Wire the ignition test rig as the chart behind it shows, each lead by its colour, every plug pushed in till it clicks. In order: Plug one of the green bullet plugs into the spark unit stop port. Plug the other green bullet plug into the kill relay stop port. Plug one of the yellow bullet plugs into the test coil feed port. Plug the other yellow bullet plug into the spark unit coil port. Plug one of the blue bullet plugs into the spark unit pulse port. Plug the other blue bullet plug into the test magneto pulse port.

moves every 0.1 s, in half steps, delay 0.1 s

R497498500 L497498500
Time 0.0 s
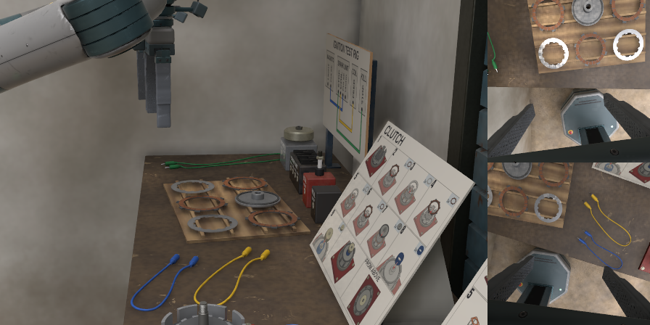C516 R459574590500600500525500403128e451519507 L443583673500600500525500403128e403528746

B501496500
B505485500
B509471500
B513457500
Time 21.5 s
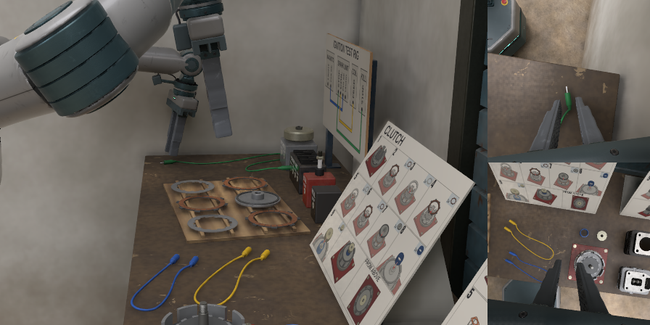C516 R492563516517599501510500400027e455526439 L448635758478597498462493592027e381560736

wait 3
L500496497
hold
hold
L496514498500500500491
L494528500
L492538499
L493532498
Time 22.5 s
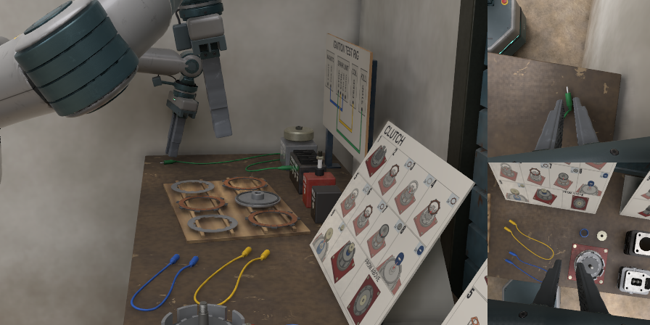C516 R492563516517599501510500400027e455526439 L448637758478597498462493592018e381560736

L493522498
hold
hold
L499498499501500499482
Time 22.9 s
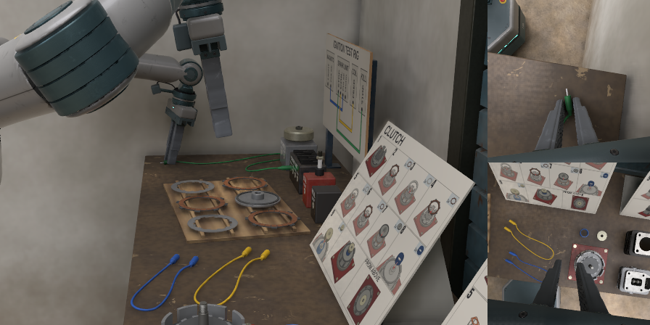C516 R492563516517599501510500400027e455526439 L447642758478597498462493592018e381562736

hold
hold
L499496499
hold
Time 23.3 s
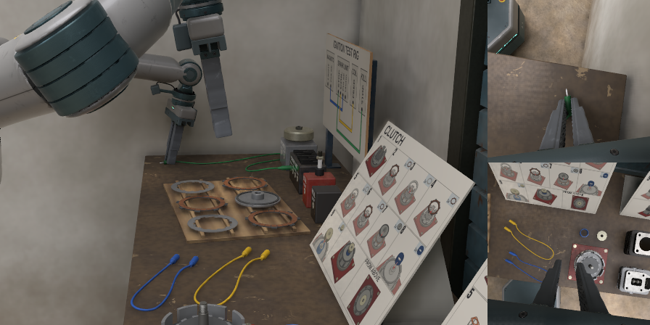C516 R492563516517599501510500400027e455526439 L447642758478598499462493592011e380562736

hold
L506476489500494500500
L513452475500486500500
L527416455499472499500
L535394437497460500500e526462496
L547384421497448500500
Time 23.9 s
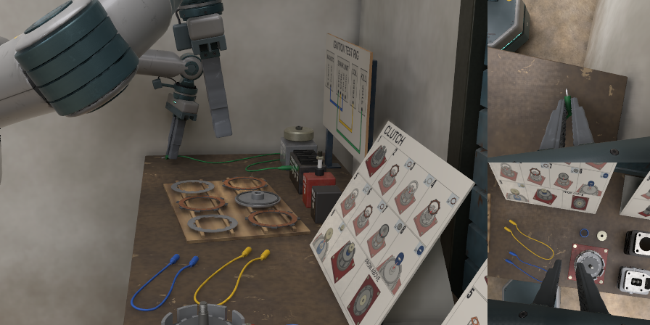C516 R492563516517599501510500400027e455526439 L449635755479598497455493589011e381560736

L555388406499440501500
L563400393499434501500
L568414384497428500500
L574430378496420498500
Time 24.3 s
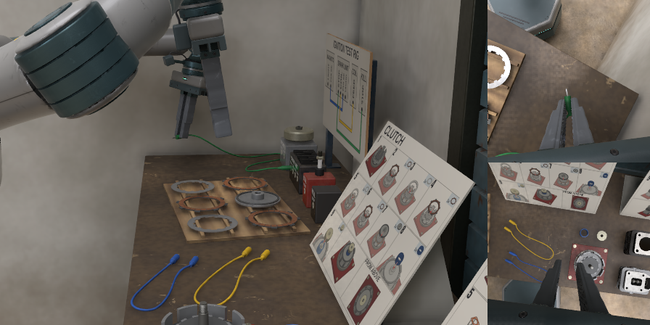C516 R492563516517599501510500400027e455526439 L458617740481598490429494570011e386554735

L577446373496416498500e548480482
L582462369496412498500
L583474365497412497500
L583486365497410497500
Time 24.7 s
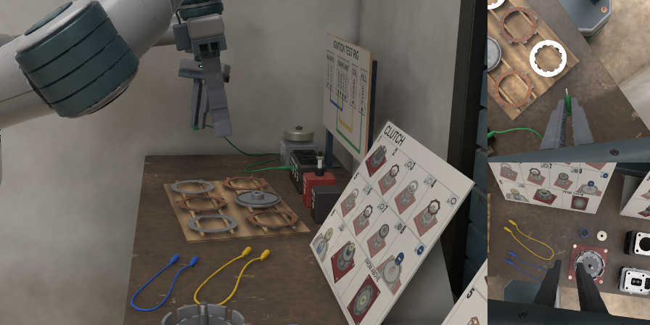C516 R492563516517599501510500400027e455526439 L472607720489598481405495530011e394551732

L585494366497410497500
L586496368497410497500e560494471
L586498368497410497500
L584498369499410496500
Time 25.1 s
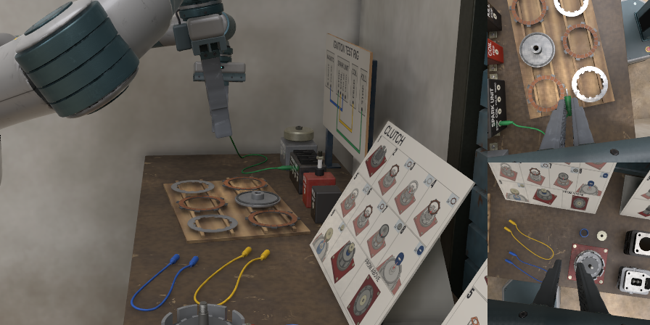C516 R492563516517599501510500400027e455526439 L486606697501598478403496478011e402550728

L583502370500410497500
L583510376500412497500
L581518380500416497500e587496439
L578530388500420497500e588500433
